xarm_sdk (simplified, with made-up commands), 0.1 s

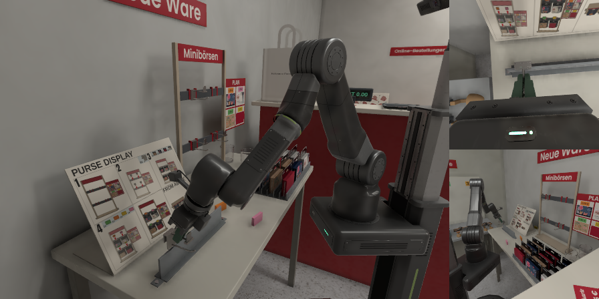R 642 225 110, 41 -23 -88, -50 -87 0, 3. Base. Camera 534 813 524, -2 -96 -29, -100 2 1
arm.set_servo_cartesian([641.7, 224.8, 109.5, -180.0, -28.0, -30.0])
arm.set_gripper_position(20)
base.move(0.0, 0.0, 0.0)

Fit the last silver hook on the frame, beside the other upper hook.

arm.set_servo_cartesian([636.4, 201.0, 140.6, -180.1, -28.0, -30.0])
arm.set_gripper_position(0)
